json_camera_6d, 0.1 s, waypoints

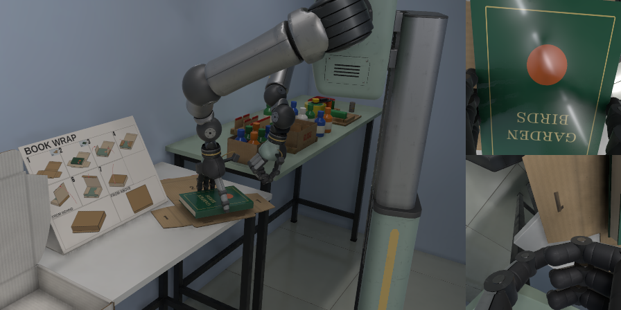R 108 85 1698, -23 89 40, -94 -9 -33, 0, tips 0 0 143, 23 10 110, 0 13 110, -23 10 109. L -55 136 1588, 7 91 40, 45 33 -83, 126, tips 0 77 144, 23 -74 146, 0 -75 146, -23 -75 146. Base. Camera 704, 4 -94 -34
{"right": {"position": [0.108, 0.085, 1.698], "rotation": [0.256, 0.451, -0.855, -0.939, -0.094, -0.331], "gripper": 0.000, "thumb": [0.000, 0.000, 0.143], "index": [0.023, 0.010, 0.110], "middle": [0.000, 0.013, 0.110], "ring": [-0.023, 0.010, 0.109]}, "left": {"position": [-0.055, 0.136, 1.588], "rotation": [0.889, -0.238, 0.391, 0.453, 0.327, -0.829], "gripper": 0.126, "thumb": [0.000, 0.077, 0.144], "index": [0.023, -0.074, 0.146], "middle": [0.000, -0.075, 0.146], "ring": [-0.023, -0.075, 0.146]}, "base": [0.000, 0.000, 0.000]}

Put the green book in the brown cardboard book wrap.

{"right": {"position": [0.109, 0.085, 1.699], "rotation": [0.257, 0.458, -0.851, -0.940, -0.085, -0.330], "gripper": 0.000, "thumb": [0.000, -0.001, 0.145], "index": [0.023, 0.011, 0.109], "middle": [0.000, 0.012, 0.109], "ring": [-0.023, 0.011, 0.108]}, "left": {"position": [-0.060, 0.149, 1.591], "rotation": [0.892, -0.241, 0.383, 0.446, 0.328, -0.833], "gripper": 0.119, "thumb": [0.000, 0.042, 0.152], "index": [0.023, -0.056, 0.151], "middle": [0.000, -0.056, 0.151], "ring": [-0.023, -0.056, 0.151]}, "base": [0.000, 0.000, 0.001]}
